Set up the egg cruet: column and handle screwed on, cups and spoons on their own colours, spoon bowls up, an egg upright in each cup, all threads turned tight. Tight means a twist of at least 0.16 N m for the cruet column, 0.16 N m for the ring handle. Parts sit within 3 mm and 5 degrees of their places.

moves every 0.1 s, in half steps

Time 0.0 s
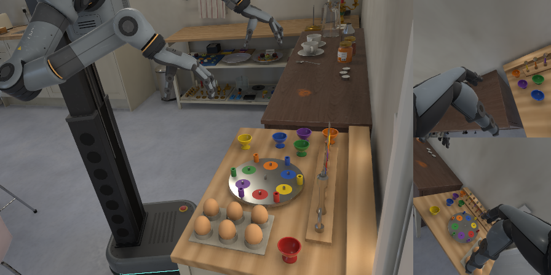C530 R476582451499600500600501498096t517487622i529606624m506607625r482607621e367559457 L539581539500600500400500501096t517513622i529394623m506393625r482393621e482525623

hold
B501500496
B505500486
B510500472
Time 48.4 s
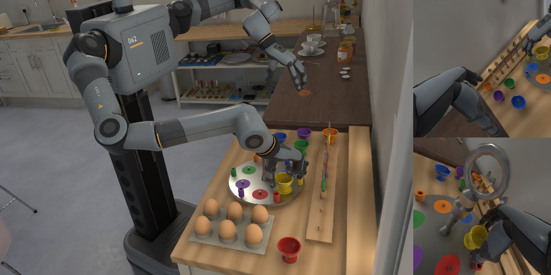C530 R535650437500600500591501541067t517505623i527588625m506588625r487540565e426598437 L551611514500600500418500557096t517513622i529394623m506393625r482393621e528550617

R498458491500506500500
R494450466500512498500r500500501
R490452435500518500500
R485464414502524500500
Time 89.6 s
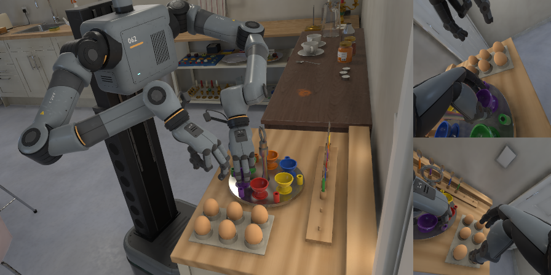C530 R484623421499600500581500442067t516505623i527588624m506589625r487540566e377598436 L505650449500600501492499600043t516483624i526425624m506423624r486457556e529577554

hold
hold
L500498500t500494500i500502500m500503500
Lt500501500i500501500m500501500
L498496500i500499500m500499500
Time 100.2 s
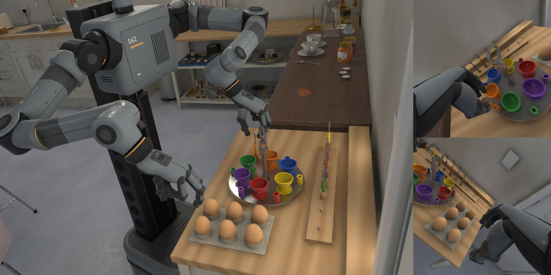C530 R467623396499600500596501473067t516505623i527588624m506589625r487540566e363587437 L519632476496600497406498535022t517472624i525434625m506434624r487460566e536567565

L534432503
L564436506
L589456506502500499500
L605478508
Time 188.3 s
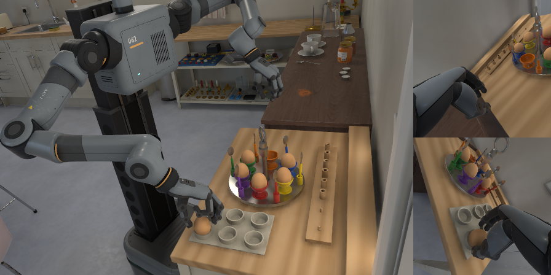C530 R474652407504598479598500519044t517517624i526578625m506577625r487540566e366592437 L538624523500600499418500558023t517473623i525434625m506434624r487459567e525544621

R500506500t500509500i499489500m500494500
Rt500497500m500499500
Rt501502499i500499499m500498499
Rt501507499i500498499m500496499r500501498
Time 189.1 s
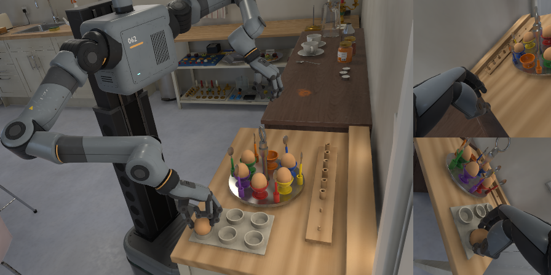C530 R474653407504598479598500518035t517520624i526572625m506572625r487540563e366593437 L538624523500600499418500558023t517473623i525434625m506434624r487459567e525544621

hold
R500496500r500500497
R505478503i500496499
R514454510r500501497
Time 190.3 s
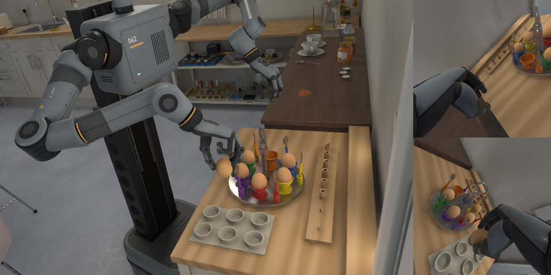C530 R494621428505598480597500522034t517521623i526570625m506571625r486543556e382591430 L538624523500600499418500558023t517473623i525434625m506434624r487459567e525544621

R543442581500486500500
R542448585500486500500
R542452587500486500500
R543458589500484500500
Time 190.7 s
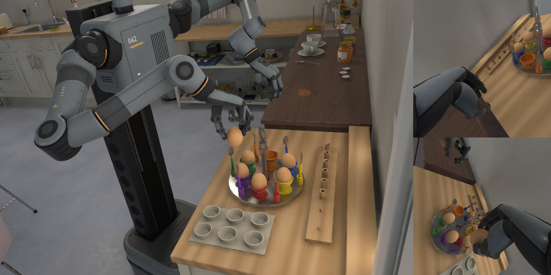C530 R504610446507598480595500533034t517521623i526570625m506571625r486543556e396591427 L538624523500600499418500558023t517473623i525434625m506434624r487459567e525544621

R547468590500486500500
R552480589500486500500
R559502585500486498500
R564526574500486498500
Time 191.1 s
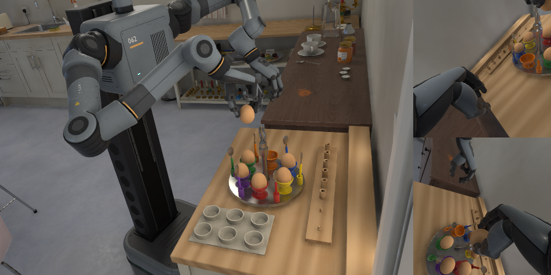C530 R515606465509598481591500542034t517521623i526570625m506571625r486543556e414592429 L538624523500600499418500558023t517473623i525434625m506434624r487459567e525544621

R558556548500486500500
R550582523500486500500
R536598503502490499500
R523600489
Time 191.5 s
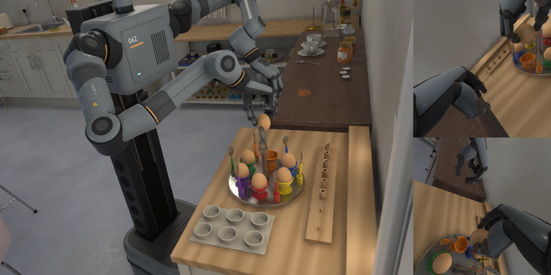C530 R526622472510598482586501551034t517521623i526570625m506571625r486543556e422596434 L538624523500600499418500558023t517473623i525434625m506434624r487459567e525544621

R513588483
R508572485
R502540490
R499514496
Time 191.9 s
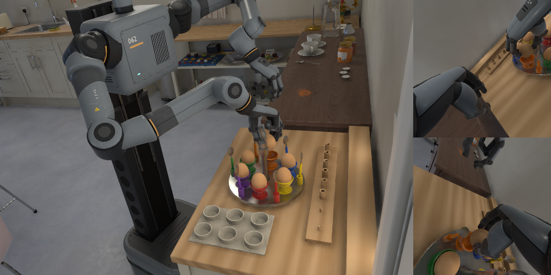C530 R528637470510598482586500551034t517521623i526570625m506571625r486543556e420601437 L538624523500600499419500558023t517473623i525434625m506434624r487459567e525544621

hold
hold
R503512497
R505524497
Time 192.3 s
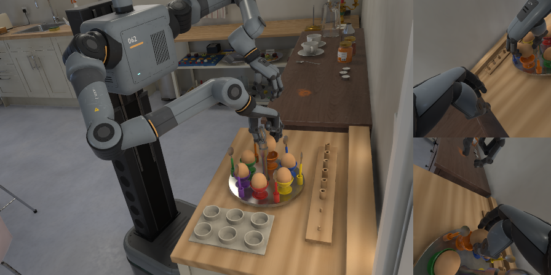C530 R529638469510598482586500551034t517521623i526570625m506571625r486543556e420601437 L538624523500600499418500558023t517473623i525434625m506434624r487459567e525544621

R504530499
R502532499
R500528500
R500522502t500508499i500497500m500495499
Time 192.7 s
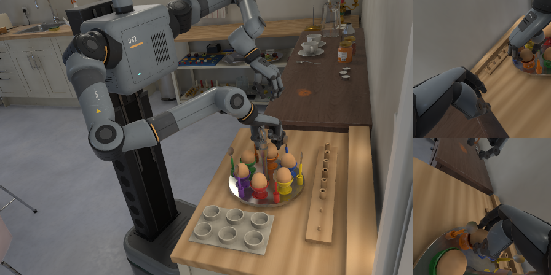C530 R529644469510598482586500551034t517521623i526570625m506571625r486543556e420603439 L538624523500600499418500558023t517473623i525434625m506434624r487459567e525544621

R500514500t500503500i500499500m500498500
R500506500t500499500i500501500m500501500
R500502500t500499500
Rt500498500i500502500m500502500
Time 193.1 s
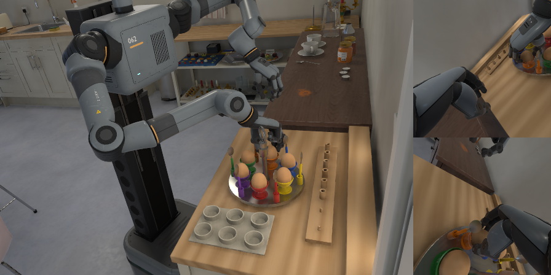C530 R529646469511598482586500551037t516519624i526571625m506572625r486543556e419604439 L538624523500600499418500558023t517473623i525434625m506434624r487459567e525544621

Rt500498500i500503500m500503500
Rt500495500i501507500m500507500r500499502
Rt500494500i501507500m500507500r500499505
Rt500496500r500497507
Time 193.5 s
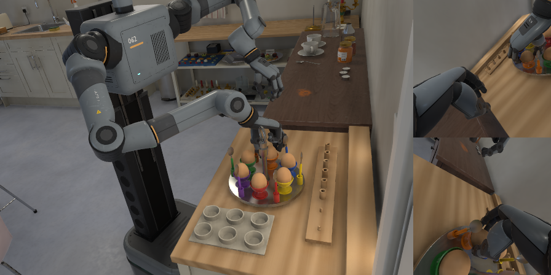C530 R529646469510598482586500551047t516514624i526577625m506578625r487542558e419604439 L538624523500600499418500558023t517473623i525434625m506434624r487459567e525544621

Rt500499500r500498507
R500496500r500499505
R498476500r500500503
R501452502r500500502
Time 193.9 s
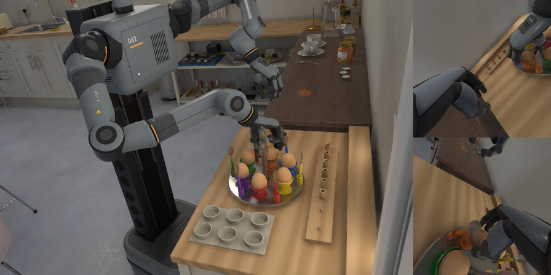C530 R529644469511598482586500551050t516513624i526579625m506580625r487540565e419603439 L538624523500600499418500558023t517473623i525434625m506434624r487459567e525544621

R515432520507500504500
R531424539514500510500
R544426554518500511500
R551436560518500511500
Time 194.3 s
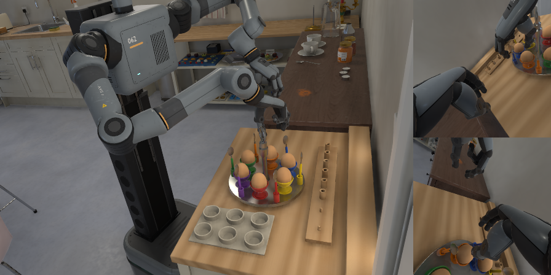C530 R535629477506599491586500551050t516513624i526579625m506580625r487540567e430598439 L538624523500600499418500558023t517473623i525434625m506434624r487459567e525544621

R543448556514500510500
R534460544511500507500
R518478525507500504500
hold
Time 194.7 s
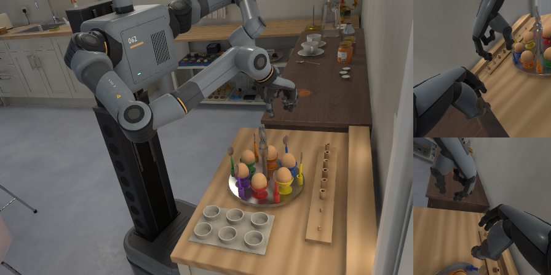C530 R542621486500600499586501551050t516513624i526579625m506580625r487540567e441594444 L538624523500600499418500558023t517473623i525434625m506434624r487459567e525544621

hold
hold
hold
hold
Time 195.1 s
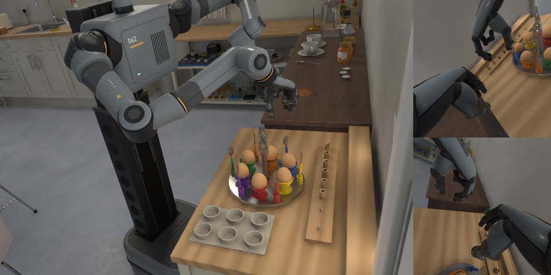C530 R542621487500600500586500551050t516513624i526579625m506580625r487540567e441594444 L538624523500600499419500558023t517473623i525434625m506434624r487459567e525544621

hold
hold
hold
hold
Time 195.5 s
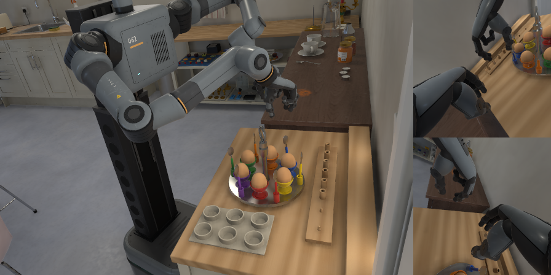C530 R542621486500600499586500551050t516513624i526579625m506580625r487540567e441594444 L538624523500600499418500558023t517473623i525434625m506434624r487459567e525544621

hold
hold
hold
hold
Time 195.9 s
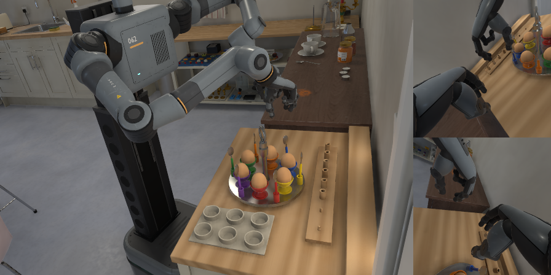C530 R542621486500600499586500551050t516513624i526579625m506580625r487540567e441594444 L538624523500600499418500558023t517473623i525434625m506434624r487459567e525544621

done
